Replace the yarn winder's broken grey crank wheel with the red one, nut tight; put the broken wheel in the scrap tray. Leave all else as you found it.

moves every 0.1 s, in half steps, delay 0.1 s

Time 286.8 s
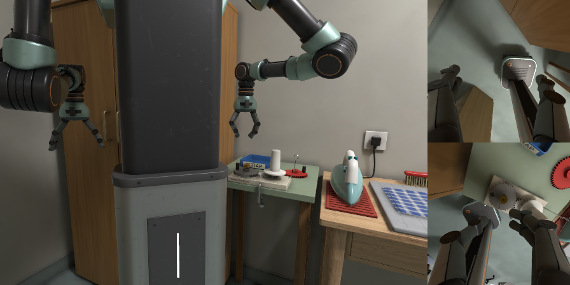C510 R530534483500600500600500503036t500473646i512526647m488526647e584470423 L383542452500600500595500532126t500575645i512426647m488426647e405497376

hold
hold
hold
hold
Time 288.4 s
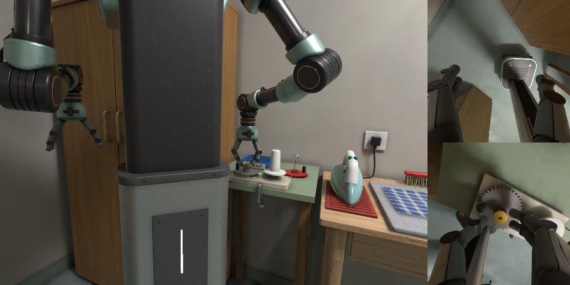C510 R535563482500600500600500505036t500473646i512526647m488526647e569482414 L382542451500600500594500533126t500575645i512426647m488426647e405497376

hold
hold
hold
hold
R498498502t500506500i500495500m500495500
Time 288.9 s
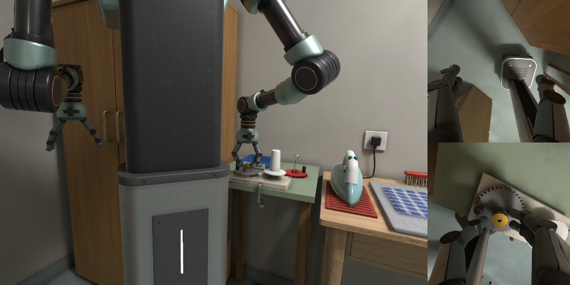C510 R535564482500600500600500505036t500473646i512526647m488526647e568482414 L382542451500600500594500533126t500575645i512426647m488426647e405497376

R499496506
R499498506i500494500m500495500
R500498502t500506500i500494500m500495500
Rt500505500i500495500m500495500
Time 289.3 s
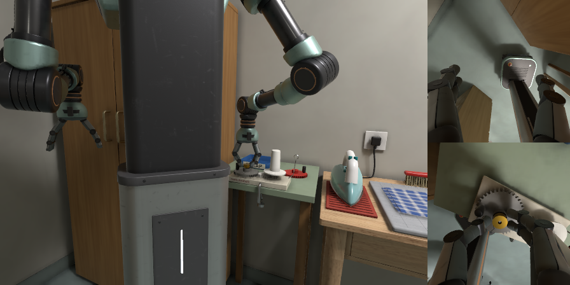C510 R535564484500600500600500505024t500479646i512520647m488521647e568482415 L382542451500600500594500533126t500575645i512426647m488426647e405497376

Rt500505500i500494500m500498500
Rt500500499i500494500m500500499
Ri500494500
Rt500508497i500495498m500494498
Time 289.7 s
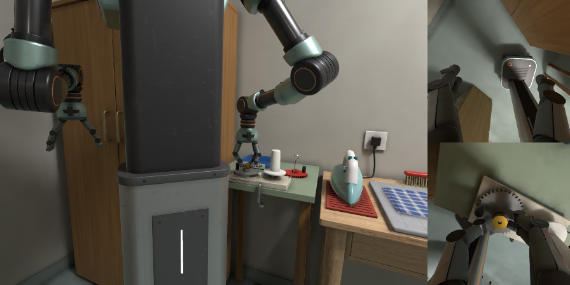C510 R535564483500600500600500505020t500480645i512514647m488521646e568482415 L382542451500600500594500533126t500575645i512426647m488426647e405497376

Rt500521492i500487494m500484495
R498498498500490500500t500524490i500485493m500482494
R500498498500476500500t500525488i500483492m500481493
R499498496500460500500t500525487i500482491m500479492
R501498496500444500500t500528485i500479490m500476490
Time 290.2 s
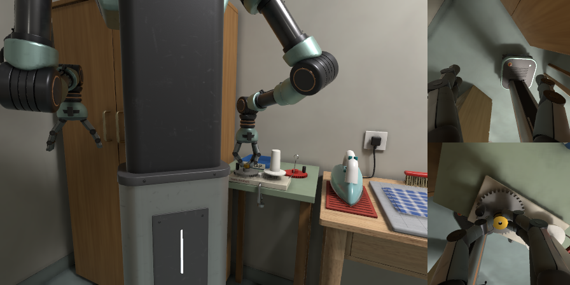C510 R535564484500600500599500516014t500484645i512512646m488519646e568483415 L382542451500600500594500533126t500575645i512426647m488426647e405497376

R503498495500420500500t500531482i500480490m500473488
R503498494500398500500t500533479i500481490m500470486
R505496493502388500500i500483491
R507496495502386500500t500533480i500485492
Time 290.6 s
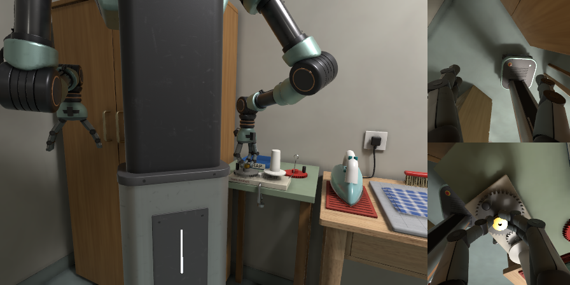C510 R534564483500600500572500569011t500485644i512507644m488519646e568483415 L382542451500600500594500534126t500575645i512426647m488426647e405497376

R510496499500388498500
R510496501500390498500
R510496503502388500500
R511496505502388500500
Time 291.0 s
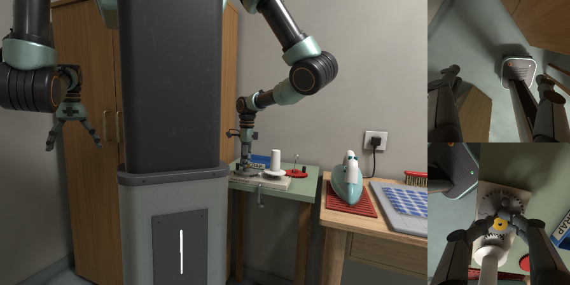C510 R534564482500600499500501600011t500485644i512507644m488519646e568482414 L381542451500600500594500533126t500575645i512426647m488426647e405497376

R511496507502386500500
R510496511502388500500
R508496513502388500500
R508496513502386500500
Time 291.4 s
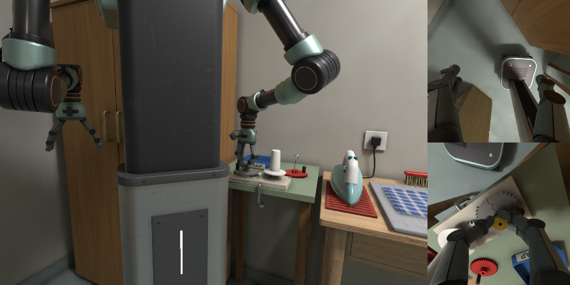C510 R535564481499600499436500576011t500485644i512507644m488519646e569482414 L382541450500600500594500533126t500575645i512426647m488426647e405497376

R504496516504388499500
R502496516504390499500
R500496516504388499500
R498496516502388500500
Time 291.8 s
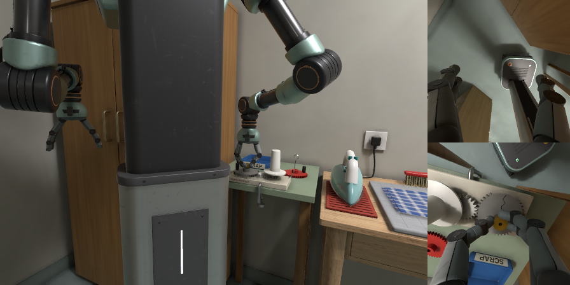C510 R536564481500600499400500506011t500485644i512507644m488519646e569482414 L382541450500600500594500533126t500575645i512426647m488426647e405497376

R494496517502386502500i500486493m500469485
R492496515502390502500
R490496514502390502500 L498500502
R487496512502386502500
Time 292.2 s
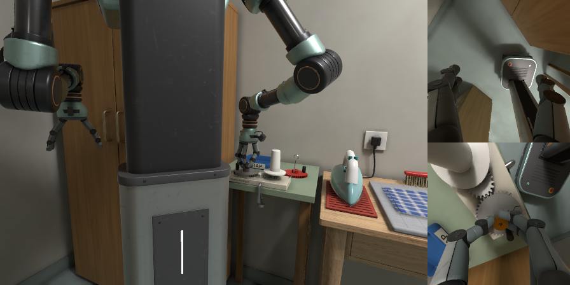C510 R537564482500600499434500425011t500485644i512507644m488520646e570481415 L382541451500600500594500533126t500575645i512426647m488426647e405497376

R487496510502390502500
R487496508502394502500
R486496504502412502500
R486496502502434502500
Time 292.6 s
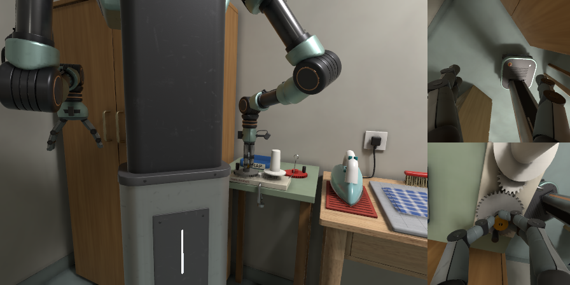C510 R537564483500600499497499400011t500486644i512507644m488520646e569482416 L382541451500600500594500533126t500575645i512426647m488426647e405497376

R486496500502464502500
hold
Rm500467484
hold
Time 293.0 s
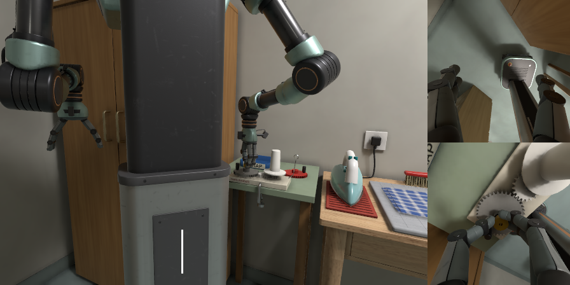C510 R537564484501600500528500404011t500486644i512508644m488520646e569482416 L382541451500600500594500533126t500575645i512426647m488426647e405497376

Rt500525487i500489495m500474489
R488496498500504502500t500509497i500496499m500491498
R488496498500506502500t500499500i500501500m500501500
R488496498500510502500t500498500i500502500m500502500
R490496497502514502500t500497500i500502500m500503500
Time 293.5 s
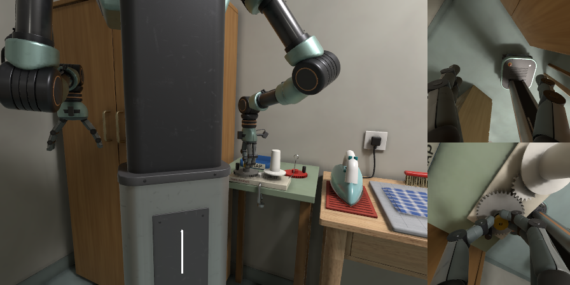C510 R537564484501600500526499403015t500484645i512510645m488522647e569482416 L382541451500600500594500533126t500575645i512426647m488426647e405497376

R490492497502530502500t500497500i500503500m500503500
R490486497500550502500t500494500i500511501m500504500
R490486499500578502500i500513501
R494492499500600500500i500511500m500500499
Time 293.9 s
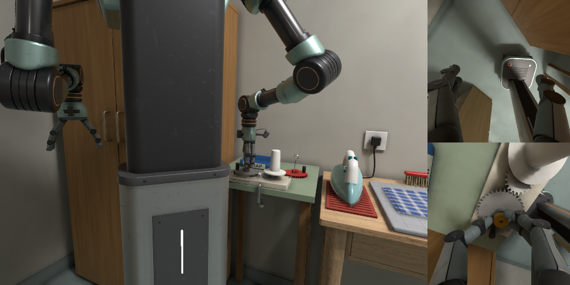C510 R536563484500600500491500400028t500478645i512521646m488526647e570481416 L382541451500600500594500534126t500575645i512426647m488426647e405497376

R498498498500612500500t500498501i500508500m500497500
R502498498500610500500i500502500
R502498498500610500500i500498500
R502498498500612500500i500496500
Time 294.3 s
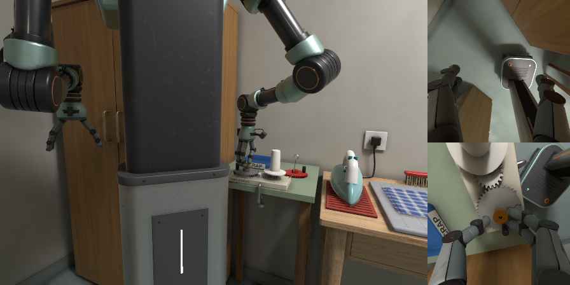C510 R535562484500600500422500437032t500476646i512526646m488524647e570481416 L382541451500600500594500534126t500575645i512426647m488426647e405497376

R501498496500612500500
R499498496500610500500
R500498498500610500500
R500498498500610500500
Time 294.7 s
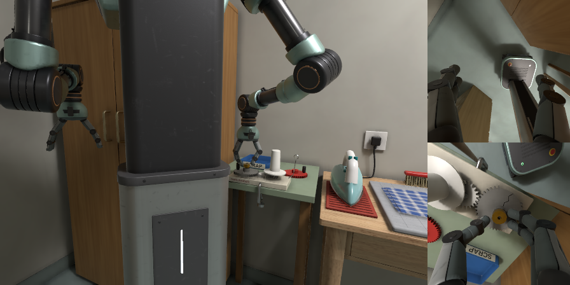C510 R536562483500600500400500504030t500476646i512523646m488523647e570481415 L382541451500600500594500533126t500575645i512426647m488426647e405497376

R500500498500608500500
R498500498500610500500
R498498498500610500500
R497498496500614500500
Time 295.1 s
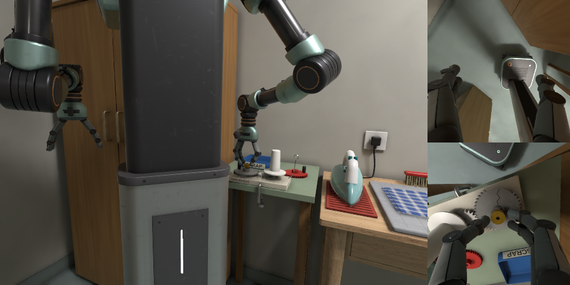C510 R535562483500600500441500580030t500476646i512523646m488523647e570481415 L382541451500600500594500533126t500575645i512426647m488426647e405497376

R499498496500612500500
R500498498500612500500
R498498498500612500500i500501501
R498500498500608500500
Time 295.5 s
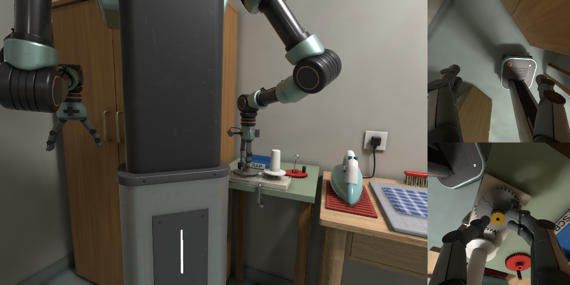C510 R535562483500600500517500598030t500476646i512523646m488523647e570481415 L382541451500600500594500533126t500575645i512426647m488426647e405497376

R498498498500610500500
R498498500500610500500
R500498500500610500500
R500498500500612500500
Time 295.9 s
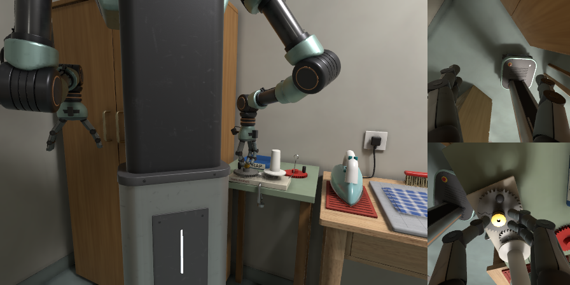C510 R535562483500600500577500563030t500476646i512523647m488523647e569482415 L382541451500600500594500533126t500575645i512426647m488426647e405497376

R500498498500610500500
R500498500500610500500
R500500500500610500500
R500500500500608500500
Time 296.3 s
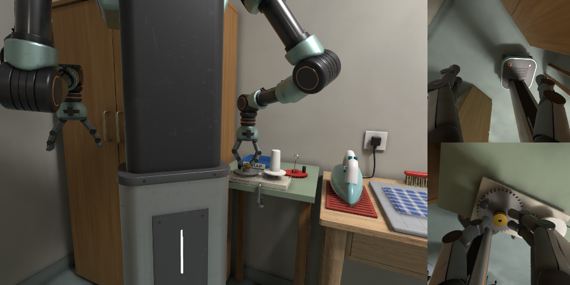C510 R535562484500600500599500488030t500476646i512523647m488523647e570481416 L382541451500600500594500533126t500575645i512426647m488426647e405497376

R500498498500592500500
R500498498500574498500
R500504500500552498500
R500510500500536500500
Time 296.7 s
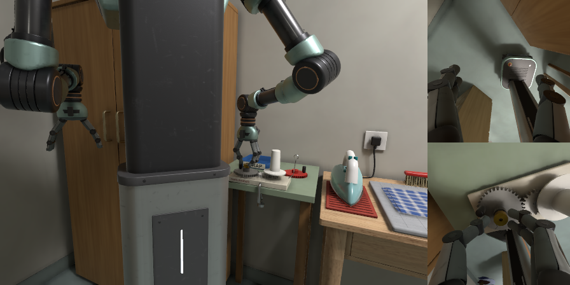C510 R535563484500600500571500430030t500476646i512523647m488523647e569482416 L382541451500600500594500533126t500575645i512426647m488426647e405497376

R500508498500518500500
Rt500499500
hold
R500498500
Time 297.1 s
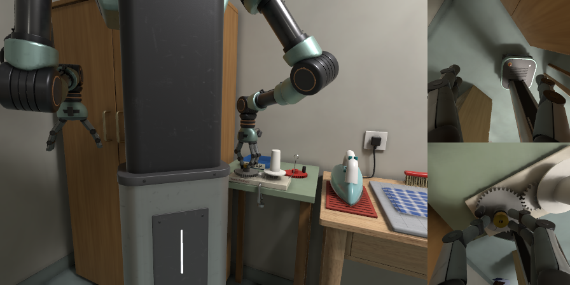C510 R535564484500600500565500424030t500476646i512523647m488523647e568482415 L382541451500600500594500533126t500575645i512426647m488426647e405497376

hold
hold
hold
R500498498500498500500t500505500i500494500m500495500
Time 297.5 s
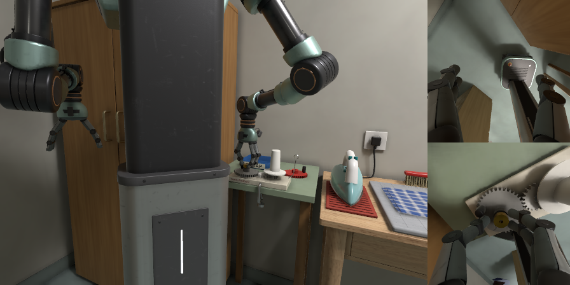C510 R535564484500600500566500425030t500476646i512523647m488523647e568483415 L382541451500600500594500533126t500575645i512426647m488426647e405497376

R500498498500494500500
R500498498502494500500t500506500i500494500m500494500
R500498500502494500500t500506500i500494500m500500499
R498498500500492500500t500505500i500499500
